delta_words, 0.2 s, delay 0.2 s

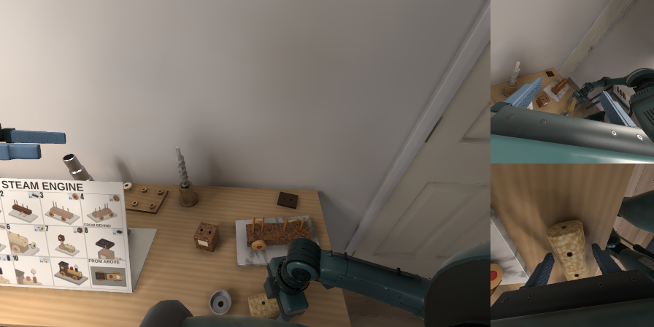R 72 626 192, -19 98 -5, 23 -1 -97, 72. L -326 220 298, 91 27 31, 40 -39 -83, 110. Base. Head -17 41. Camera 1431, 0 66 75, 100 0 0

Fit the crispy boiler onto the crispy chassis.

R left 1 down 5 near 1 tipaway 0 L right 0 E500500
